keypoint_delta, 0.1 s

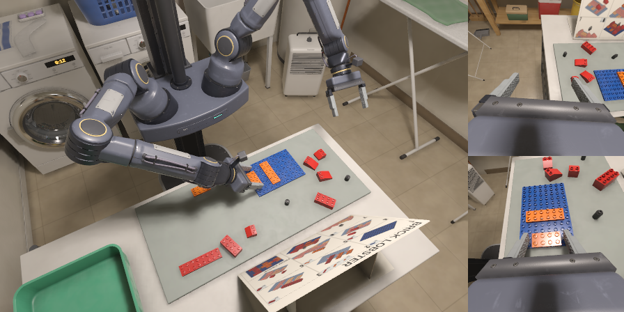R 47 854 530, 65 68 34, 46 0 -89, 71. L 394 745 739, 25 64 -72, -94 0 -33, 110. Base. Camera 1748, -2 81 59, 100 2 0

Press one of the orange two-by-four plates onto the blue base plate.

R500495500500499500500499501 L500500500 B500500500
